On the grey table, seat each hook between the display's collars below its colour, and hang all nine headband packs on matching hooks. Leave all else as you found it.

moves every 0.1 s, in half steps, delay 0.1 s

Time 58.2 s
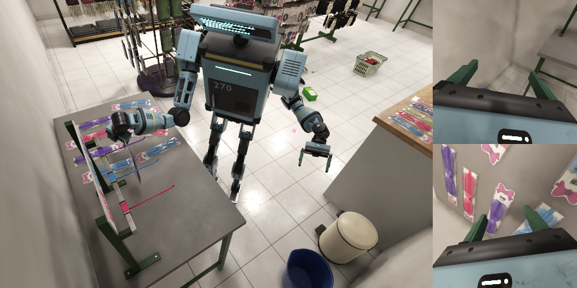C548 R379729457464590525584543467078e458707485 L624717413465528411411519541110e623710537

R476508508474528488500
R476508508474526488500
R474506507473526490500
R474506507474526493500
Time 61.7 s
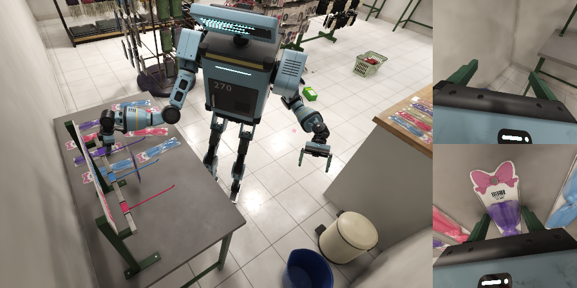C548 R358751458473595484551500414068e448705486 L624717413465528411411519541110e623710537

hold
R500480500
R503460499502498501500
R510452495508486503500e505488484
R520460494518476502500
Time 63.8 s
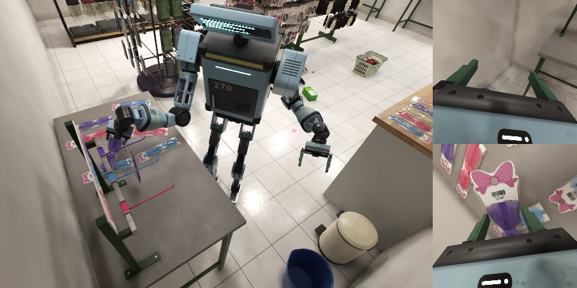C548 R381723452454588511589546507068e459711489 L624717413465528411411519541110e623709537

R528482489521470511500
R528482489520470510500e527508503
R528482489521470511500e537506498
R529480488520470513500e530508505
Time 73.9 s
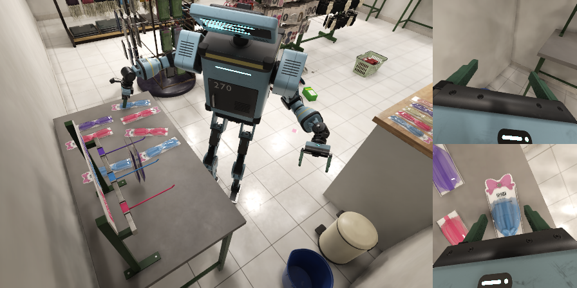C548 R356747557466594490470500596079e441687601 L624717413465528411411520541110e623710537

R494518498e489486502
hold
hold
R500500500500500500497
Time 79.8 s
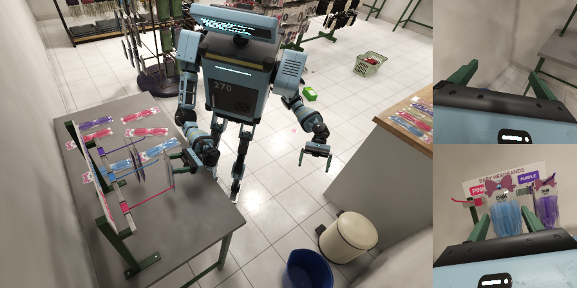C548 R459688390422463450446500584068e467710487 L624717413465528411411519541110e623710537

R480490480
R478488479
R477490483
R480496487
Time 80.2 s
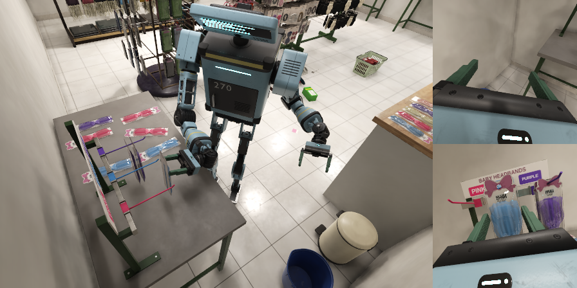C548 R456686387422463450446500584068e466708484 L624717413465528411411519541110e623710537

R485500490
R488504492
R490504494
R492506495
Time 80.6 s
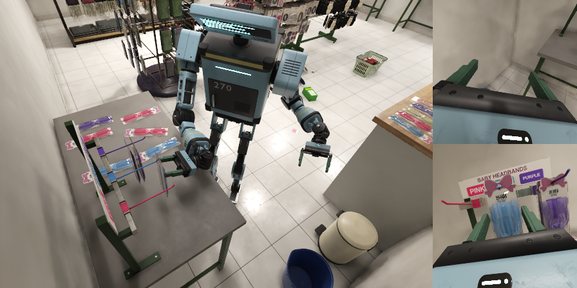C548 R452686385422463450446500584068e465707483 L624717413465528411411519541110e623710537

R492506495
R488506492
R483504489
R471502479
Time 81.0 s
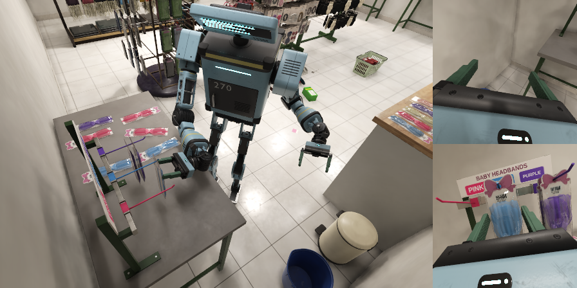C548 R450687383422463450446500584068e465706482 L624717413465528411411519541110e623710537

R457502470
R453500470
R460502474
R468502480
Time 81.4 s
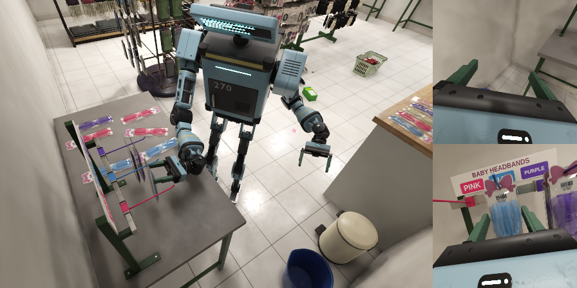C548 R442687378422463450446500584068e462703479 L624717413465528411411519541110e623710537

R476504485
R487502491
hold
hold
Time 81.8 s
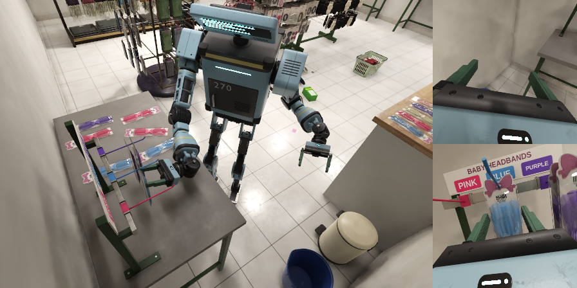C548 R437688375422463450446500584068e461700477 L624717413465528411411519541110e623710537

hold
R500500500500500500511
hold
hold
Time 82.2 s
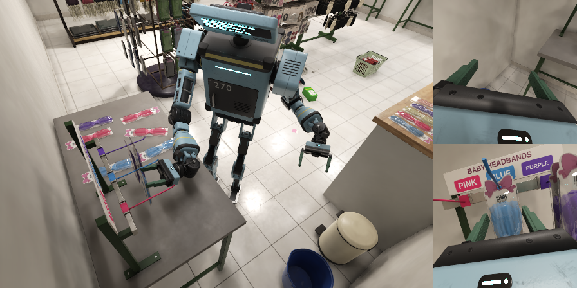C548 R437688375422463450446500584078e461700477 L624717413465528411411519541110e623710537

hold
R510500506
R527500517
R536504537502500497500e494528527
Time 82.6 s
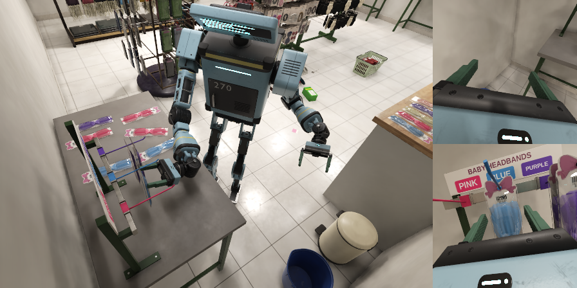C548 R438688375422463450446500584079e461701477 L624717413465528411411519541110e623710537

R531508563505500492500e484544551
R508516584510500485500
R476520594513500480500
R452526597516500475500
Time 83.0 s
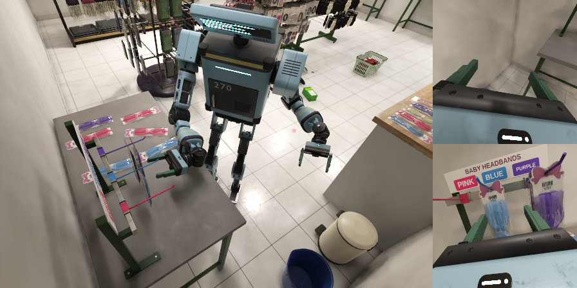C548 R442690390419473448446500584079e459709487 L624717413465528411411519541110e623710537

R443528596517500473500
R441528593517502473500
R441528593516502475500
R439528592516502475500
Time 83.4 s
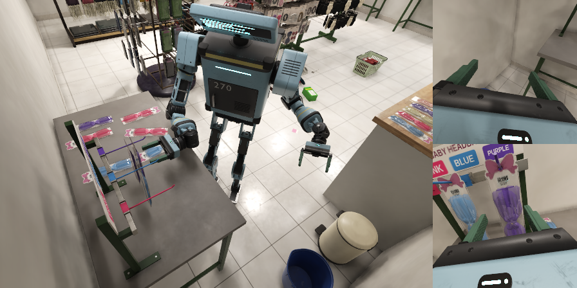C548 R431696410416496446446500584079e451719507 L624717413465528411411519541110e623710537

R438528589516502475500
R435528587517502473500
R432530587517500473500
R431530586516500475500
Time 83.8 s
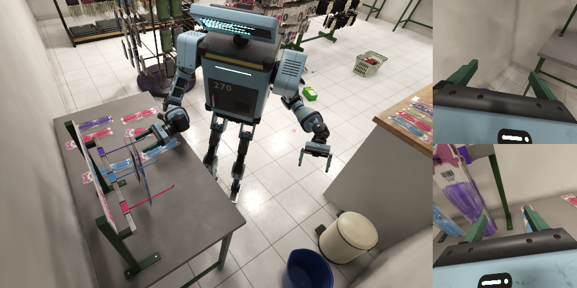C548 R417702430418519447446500584079e443721525 L624717413465528411411519541110e623710537

R428532582516502475500
R424532577517502473500
R421532571517502473500
R418534569516502475500
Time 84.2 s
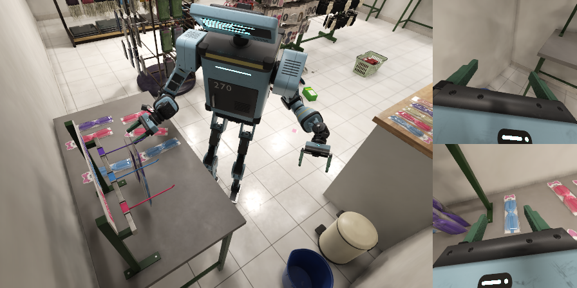C548 R401709447423541451446501584079e433717543 L624717413465528411411519541110e623710537

R416536565516502475500
R415536559516502475500
R414536557516502475500
R411536554515502476500e471462538
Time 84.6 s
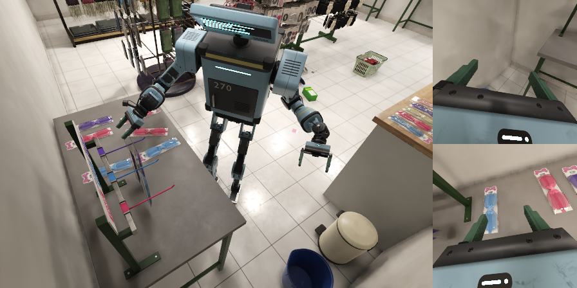C548 R383716461432560457447501585079e424708557 L624717413465528411411519541110e623710537

R410536552515502476500e476466527
R408538551515502476500e472464518
R409536549515500476500e469464508
R409536549515500476500e467464500
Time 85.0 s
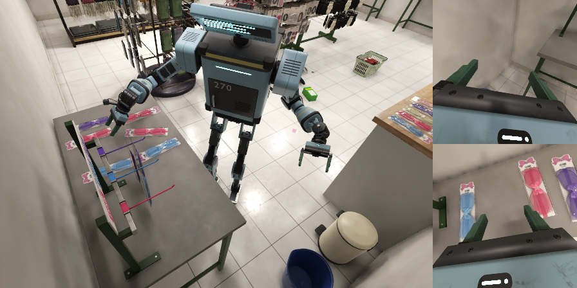C548 R363724472444575465448501586079e417700563 L624717413465528411411519541110e623709537

R406534547514502478500e464464489
R408532543514502478500e465466477
R413532539513502480500
R429526533512502484500
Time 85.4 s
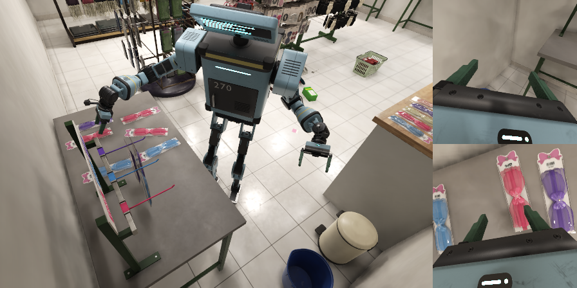C548 R343731482458587474449501586079e410692561 L624717413465528411411519541110e623710537

R448520526509502489500
R469512516504500493500
R487504506
hold
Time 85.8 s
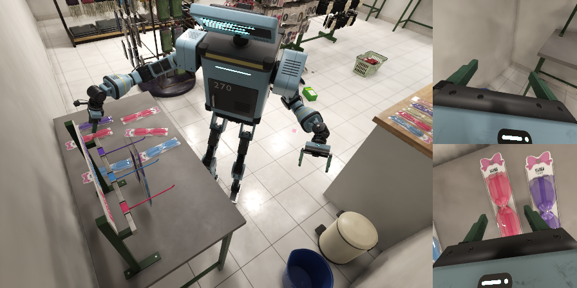C548 R333735487465591479449500586079e405687556 L624717413465528411411519541110e623710537

R500500500
hold
B499498500
B497492500
B495485499
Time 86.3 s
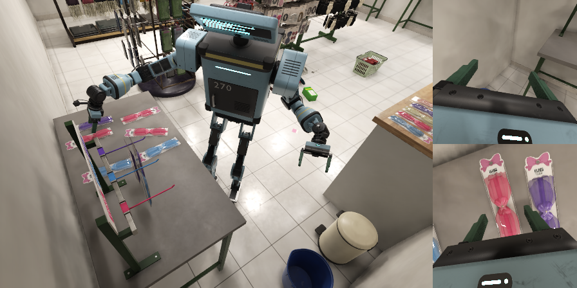C548 R333735487464591479449500586079e405687556 L624718413465528411411519541110e622710537

B492478499
B489472499
B488469499
B488469499
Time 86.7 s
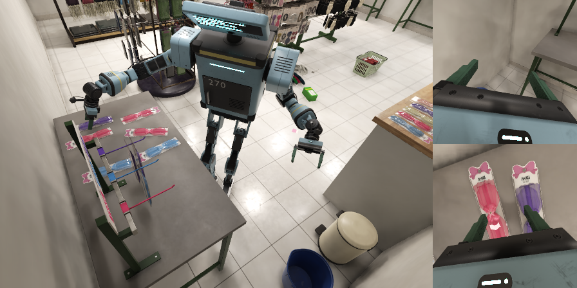C548 R324735495464591479450500586079e398687562 L615717420465528411411519541110e615710543

B489470499
B490474499
B492480499
B495487499
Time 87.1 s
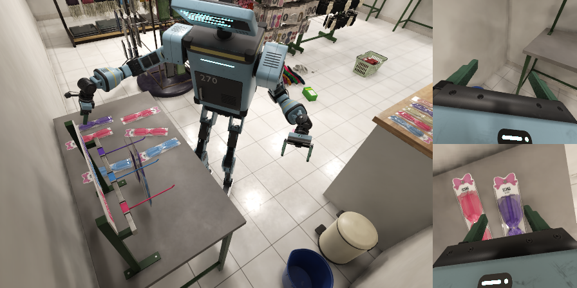C548 R314735504465591479450500587079e387687572 L604717429464528411411520542110e605710551

hold
hold
hold
hold
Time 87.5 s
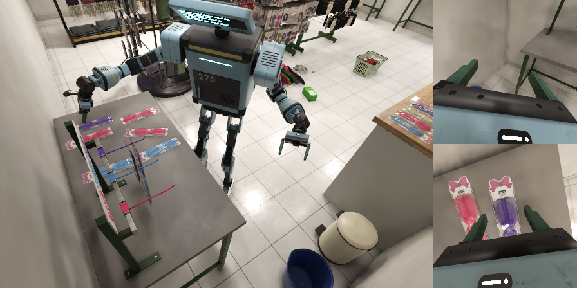C548 R313735506464591479450500587079e385687574 L603717430464528411411519542110e602710554

hold
hold
hold
hold
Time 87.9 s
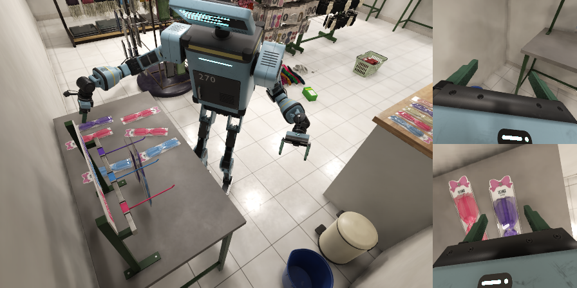C548 R313735506464591479450500587079e385687574 L603717430464528411411519542110e602710554

R495516497
R489534491
R483550486
R479556484502500501500
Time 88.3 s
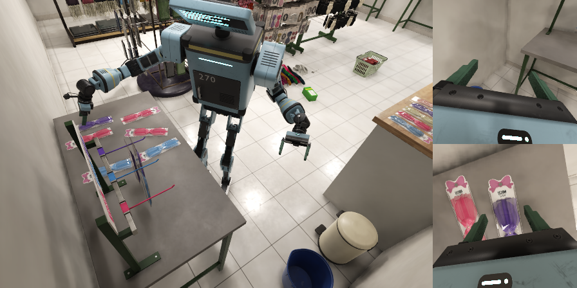C548 R311740505465591479450500587079e385688572 L603717430464528411411519542110e602710554

R483548486
R487534491
R492518497
hold
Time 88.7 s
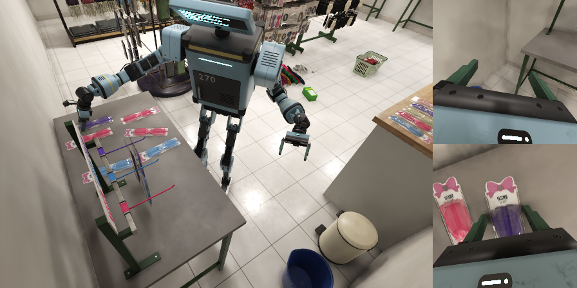C548 R307749502464591480450500587079e385691564 L603717430464528411411519542110e602710554

hold
R500498500500500500497
hold
R500500500500500500497
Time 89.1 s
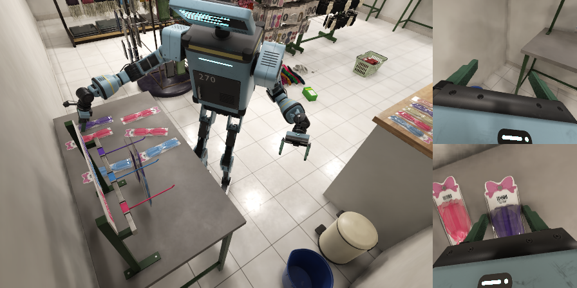C548 R307749502464591480450500587076e385691564 L603717430464528411411519542110e602710554

hold
R500500500500500500497
hold
R500500500500500500497
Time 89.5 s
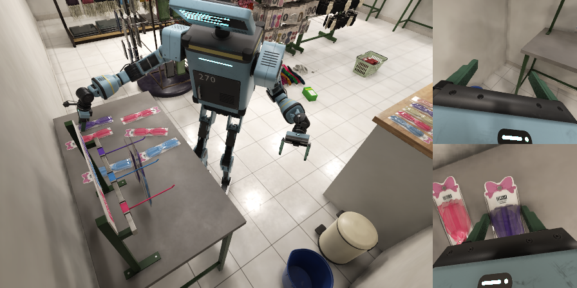C548 R307749502464591480450500587069e385691564 L603717430464528411411519542110e602710554

hold
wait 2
R500480500
R506458499499500502500
R534448488495498508500e505498544
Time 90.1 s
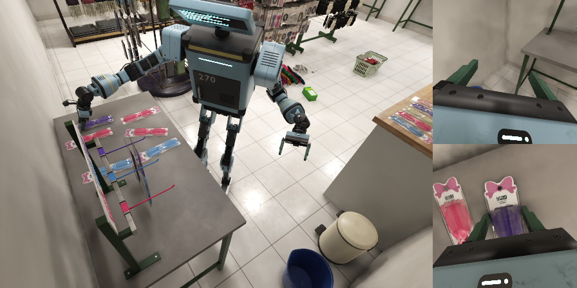C548 R307746502464591480450500587069e385691564 L603717430464528411411519542110e602710554

R567452481492498512500e521512561
R587452475489498517500e527518562
R595454470490496520500e530520553
R599458468490496520500e533524540
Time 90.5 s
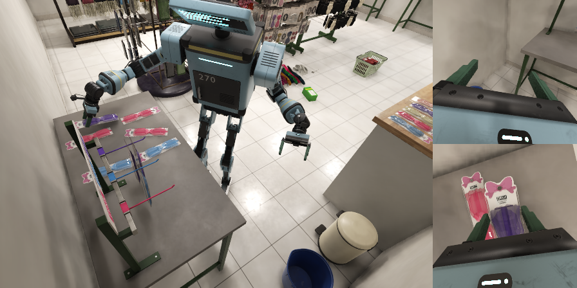C548 R322736498455585474449499586069e388692576 L603717430464528411411519542110e602710554

R599458468487496520500e536526530
R597458467487496520500e534528522
R598458465486496522500e533532512
R596460464486498522500e534534503
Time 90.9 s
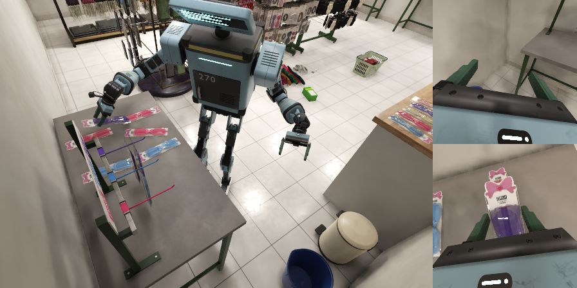C548 R343726491443575465446498584069e396697583 L603717430464528411411519542110e602709554

R597460463483498523500e537536495
R597458460482496524500e537538486
R598464458483496527500e542542479
R593462455480496528500e543544470
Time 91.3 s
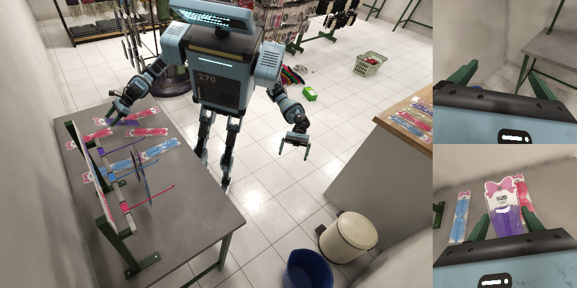C548 R365718483432558456445499583069e403705582 L603718430464528411411519542110e602710554

R593462451480496528500e548546462
R593466448480498528500
R592464442480500528500
R588470437481500526500
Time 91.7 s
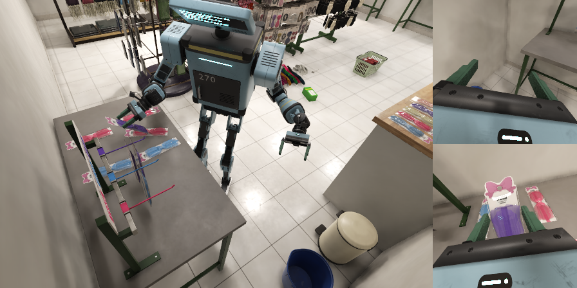C548 R385710472423536448444499583069e414715574 L603717430464528411411520542110e602710554

R586468432481500526500
R585470431482500524500
R581470429482500524500
R582470427482500524500
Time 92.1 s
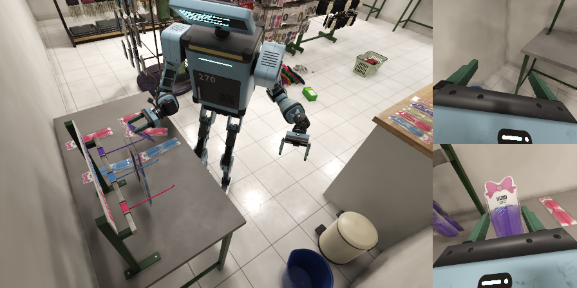C548 R404704457418514445444500583069e426723558 L603717430464528411411520542110e602710554

R582468427481500526500
R582468427483500527500
R581466426482500529500
R580466427479502529500
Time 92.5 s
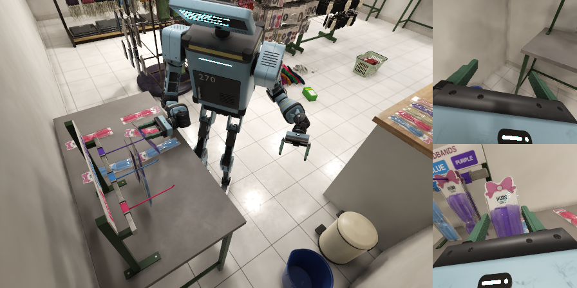C548 R422697441417490445445500583069e437725541 L603717430464528411411520542110e602710554

R579466429479502529500
R577468428482500529500
R570470431483500527500e528468418
R542478446488500519500e514470438
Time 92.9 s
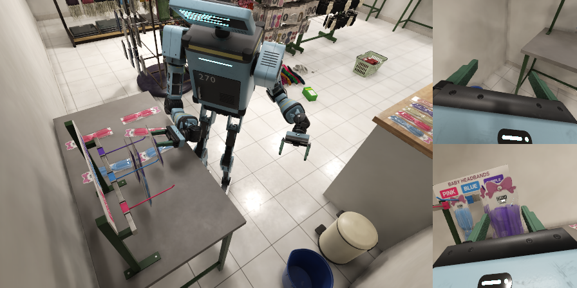C548 R439690425421465449446500584069e446721523 L603717430464528411411519542110e602710554

R508488462494500510500
R493496481
hold
hold
